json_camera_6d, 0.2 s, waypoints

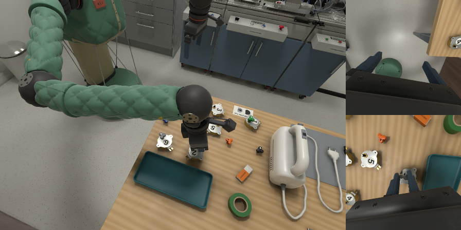R 90 96 563, 21 58 79, -3 81 -59, 21. L 87 -289 756, -5 59 81, -50 68 -53, 110. Camera 560, 5 -59 -81
{"right": {"position": [0.090, 0.096, 0.563], "rotation": [0.978, -0.103, -0.183, -0.026, 0.806, -0.591], "gripper": 0.021}, "left": {"position": [0.087, -0.289, 0.756], "rotation": [0.863, 0.432, -0.262, -0.503, 0.685, -0.528], "gripper": 0.110}}

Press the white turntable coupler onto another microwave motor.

{"right": {"position": [0.089, 0.102, 0.572], "rotation": [0.977, -0.083, -0.198, -0.051, 0.806, -0.590], "gripper": 0.000}, "left": {"position": [0.087, -0.289, 0.756], "rotation": [0.863, 0.431, -0.263, -0.503, 0.684, -0.529], "gripper": 0.110}}
